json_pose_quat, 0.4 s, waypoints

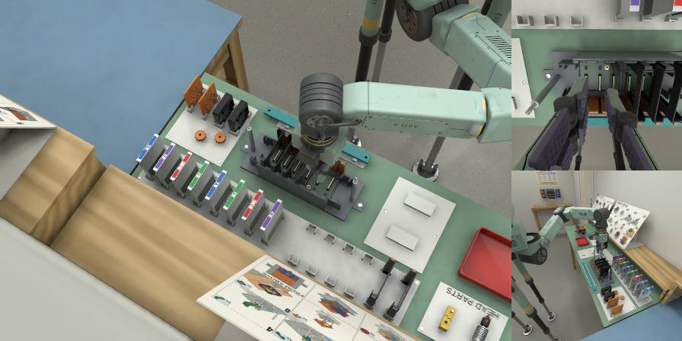R 618 -100 137, 1 0 -100, -14 -99 0, 18. Base. Camera 1029 35 1146, -33 -22 -92, -39 92 -9
{"arm": {"position": [0.618, -0.100, 0.137], "rotation": [0.001, 0.997, -0.072, 0.003], "gripper": 0.018}, "base": [0.000, 0.000, 0.000]}

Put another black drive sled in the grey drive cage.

{"arm": {"position": [0.719, 0.028, 0.137], "rotation": [0.000, 0.997, -0.072, 0.003]}}
